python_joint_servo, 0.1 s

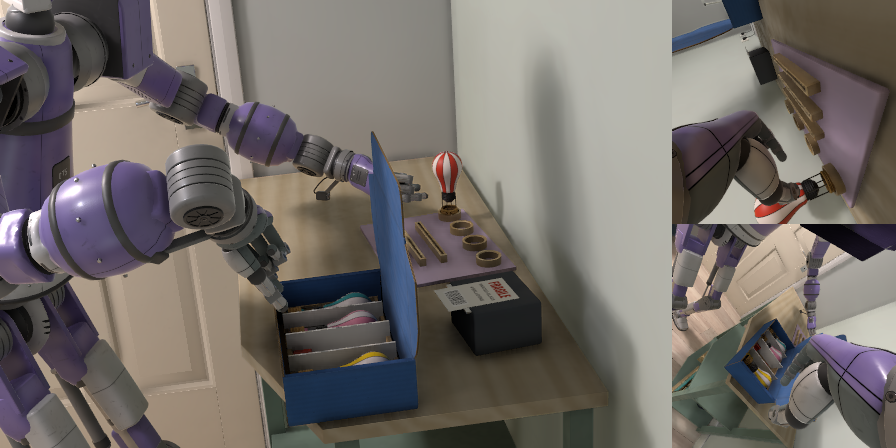R joints 71 54 -34 76 -74 95 74, 508 -300 271, 38 17 -91, -41 91 0, 18, tips 15 24 125, 15 70 126, 6 43 74, -10 40 66. L joints 10 57 -13 72 6 21 -30, 499 512 79, 84 46 -29, -49 87 0, 20, tips 15 -22 125, 15 -71 125, 7 -43 74, -10 -40 66. Torso joints 499. Base. Camera 928 -1326 815, -29 88 -39, 96 28 -9
right.servo_j([1.238, 0.944, -0.600, 1.329, -1.296, 1.654, 1.293])
right.gripper.move(0.018)
right.move_thumb(0.015, 0.024, 0.125)
right.move_index(0.015, 0.070, 0.126)
right.move_middle(0.006, 0.043, 0.074)
right.move_ring(-0.010, 0.040, 0.066)
left.servo_j([0.179, 0.994, -0.235, 1.258, 0.107, 0.374, -0.529])
left.gripper.move(0.020)
left.move_thumb(0.015, -0.022, 0.125)
left.move_index(0.015, -0.071, 0.125)
left.move_middle(0.007, -0.043, 0.074)
left.move_ring(-0.010, -0.040, 0.066)
torso.move(0.499)
base.move(0.000, 0.000, 0.000)

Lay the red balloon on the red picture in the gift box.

right.gripper.move(0.017)
left.servo_j([0.246, 0.973, -0.267, 1.148, 0.082, 0.454, -0.534])
left.move_index(0.014, -0.071, 0.125)
left.move_middle(0.006, -0.043, 0.074)
left.move_ring(-0.010, -0.041, 0.065)
